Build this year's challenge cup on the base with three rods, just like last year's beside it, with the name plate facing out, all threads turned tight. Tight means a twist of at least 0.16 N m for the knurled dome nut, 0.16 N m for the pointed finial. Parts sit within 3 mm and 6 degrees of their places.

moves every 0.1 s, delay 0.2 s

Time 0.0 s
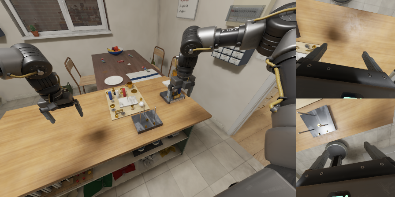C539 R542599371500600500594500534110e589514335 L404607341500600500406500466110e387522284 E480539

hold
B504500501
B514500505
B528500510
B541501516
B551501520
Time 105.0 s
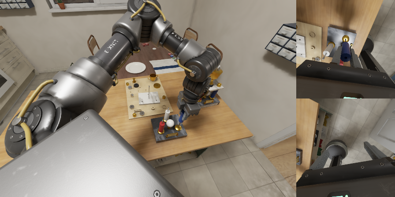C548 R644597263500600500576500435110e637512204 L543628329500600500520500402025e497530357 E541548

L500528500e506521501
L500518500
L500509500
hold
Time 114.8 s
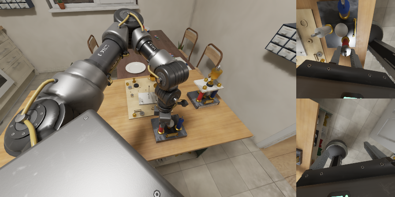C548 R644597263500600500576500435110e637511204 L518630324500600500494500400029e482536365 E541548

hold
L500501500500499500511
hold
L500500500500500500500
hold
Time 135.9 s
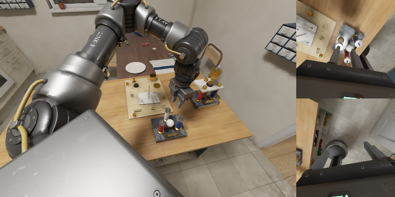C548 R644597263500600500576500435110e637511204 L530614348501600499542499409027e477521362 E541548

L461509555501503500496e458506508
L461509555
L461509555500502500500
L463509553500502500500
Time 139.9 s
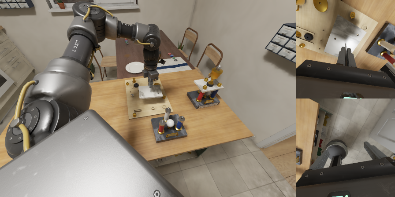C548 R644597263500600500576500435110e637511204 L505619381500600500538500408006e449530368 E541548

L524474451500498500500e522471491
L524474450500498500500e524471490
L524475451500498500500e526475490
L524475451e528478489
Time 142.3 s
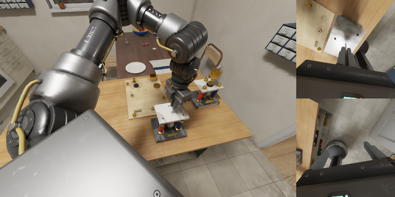C548 R644597263500600500576500435110e637511204 L529607332500600500545500411006e479515359 E541548

L499505499
L499505499
L500504499
L500504500
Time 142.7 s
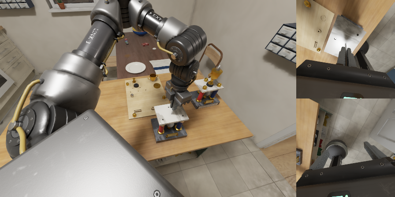C548 R644597263500600500576500435110e637511204 L529610332500600500545500411006e480517360 E541548

L500504500
L500504500
L500504499
hold
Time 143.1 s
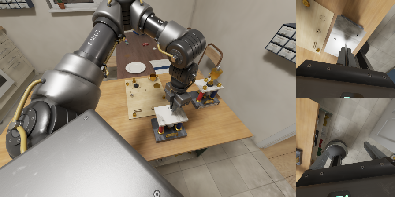C548 R644597263500600500576500435110e637511204 L529612332500600500545500411006e480519360 E541548

L499500499
hold
hold
L500498500
hold
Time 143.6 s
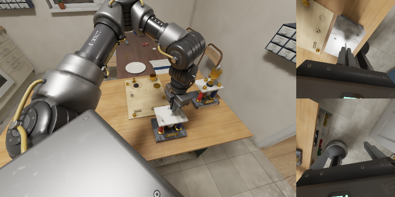C548 R644597263500600500576500435110e636511204 L529612332500600500545500411006e481519360 E541548

hold
hold
L500500500500500500510
L500500500500500500508
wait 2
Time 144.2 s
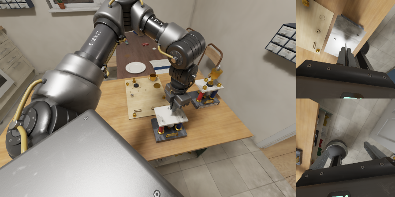C548 R644597263500600500576500435110e637511204 L529612332500600500545500411006e481519360 E541548

L500497500
L499491499
L499481499
L499466500
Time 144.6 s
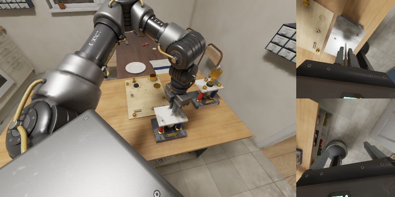C548 R644597263500600500576500435110e637511204 L529612332500600500545500411014e480518360 E541548

L500453500
L500446500e483456481
L500452504500499500500e483459480
L500470512500497500500e486475488
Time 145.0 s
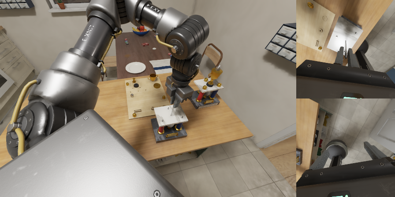C548 R644597263500600500576500435110e637511204 L529595332500600500545500411014e475507356 E541548

L500494523500494500526
L500522536500491500500
L500541544500490500500
L499551547500489500500
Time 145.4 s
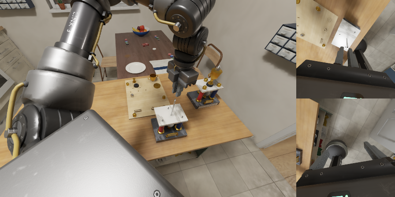C548 R644597263500600500576500435110e637512205 L529588338500600500550500413020e471504356 E541548

L500552548500489500500
L500553548501488500500e504537516
L500553548501488500500e505535513
L500553548501488500500
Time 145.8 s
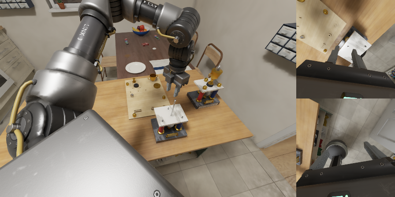C548 R644597263500600500576500435110e637511204 L529607355500600499561499421040e472518362 E541548

L500553548501489499500
L500553548501489499500e508544510
L500552547501489499500e509547508
L500549544501489500500
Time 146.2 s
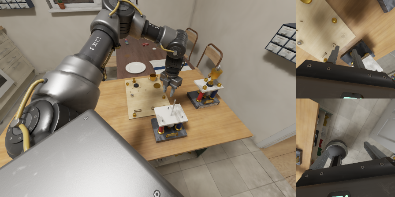C548 R644597263500600500576500435110e637511204 L529627374500600499573500432040e475533366 E541548

L500544539501490500500
L500533529501493500500
L500521518501496499500
L500510508501498499500
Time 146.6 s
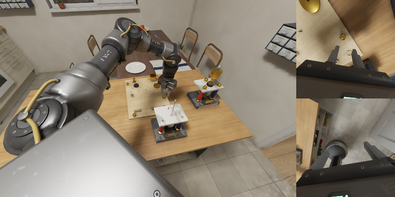C548 R644597263500600500576500435110e636511204 L529646391499600499582500443040e480547367 E541548

L500502503
hold
hold
hold
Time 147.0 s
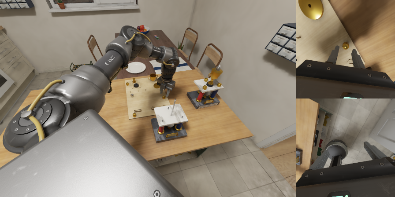C548 R644597263500600500576500435110e637511204 L529649393500600500583500445040e481549367 E541548

hold
L500505500
L500510500
L500518500
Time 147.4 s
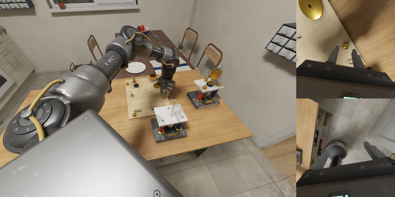C548 R644597263500600500576500435110e637511204 L529649393500600500583500445040e481549367 E541548

L500521501e501521499
L500518500
L499512500
L500505500
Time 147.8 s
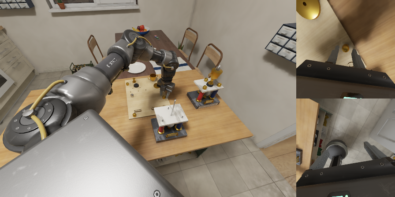C548 R644597263500600500576500435110e636511204 L529656393500600500583500444040e482556367 E541548

hold
hold
L500500500500500500460
L500500500
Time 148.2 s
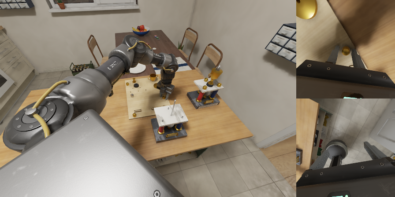C548 R644597263500600500576500435110e637511204 L529658393500600500583500444040e482557367 E541548

hold
hold
hold
hold
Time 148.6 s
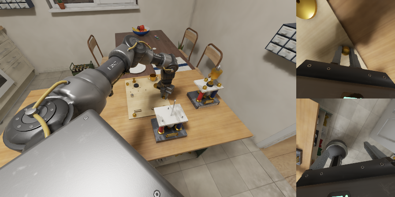C548 R644597263500600500576500435110e637511204 L529658393500600500583500444023e482557367 E541548

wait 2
L500491500
L500481499
L500464499
L499453495500499500500
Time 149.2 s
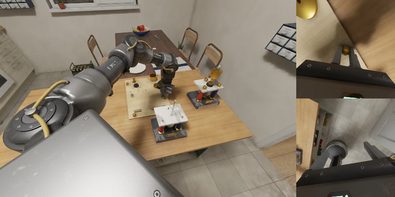C548 R644597263500600500576500435110e637511204 L529655393500600500583500444022e481555367 E541548

L497448483500496500500
L494452468499493500500
L491459452499490501500
L490465441499488501500e480473500
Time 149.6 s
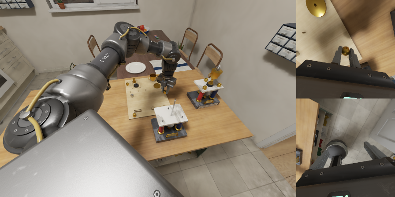C548 R644597263500600500576500435110e636511204 L528637387501600501586500448022e474543368 E541548

L489467434499486501500e485469497
L489468432499485500500e489467495
L488468432499485500500e497465491
L488469432499486501500e502466490
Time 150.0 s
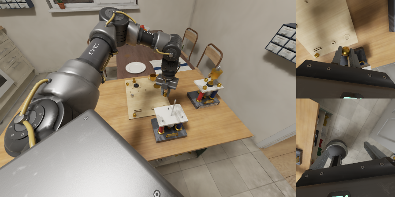C548 R644597263500600500576500435110e637511204 L525623364501600501593500464022e467532368 E541548

L488468431499486501500e507469489
L489470432499486501500e511472489
L490478440499487501500e516478489
L491491450498489501500e519487490
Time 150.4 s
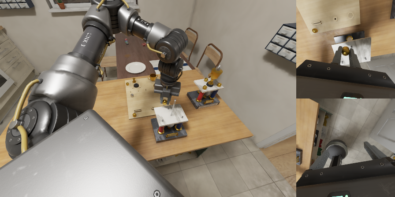C548 R644597263500600500576500435110e637512204 L520610335501600501599500484022e469520364 E541548

L495511467498493501500
L497527482
L499531494499499500500
L499524498
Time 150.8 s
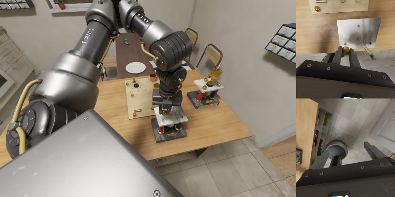C548 R644597263500600500576500435110e637512205 L518613324500600500600500492022e477519362 E541548

L500513499
hold
hold
hold
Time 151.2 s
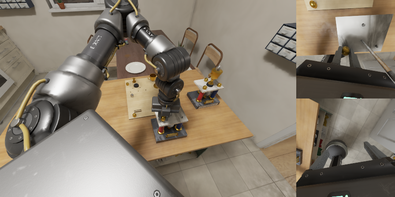C548 R644597263500600500576500435110e637511204 L518620324500600500600500493022e479525363 E541548

hold
L500501501
L500502501
L500504500
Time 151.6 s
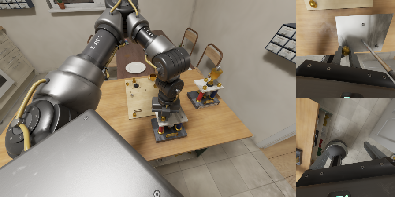C548 R644597263500600500576500435110e637511204 L518620324500600500600500493022e479525363 E541548

L500505500
L500506500
L500506500
L499505500
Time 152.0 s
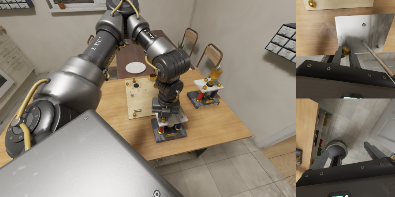C548 R644597263500600500576500435110e637512204 L518621324500600500600500493022e479526364 E541548

L499504500
L500503500
hold
L500500500
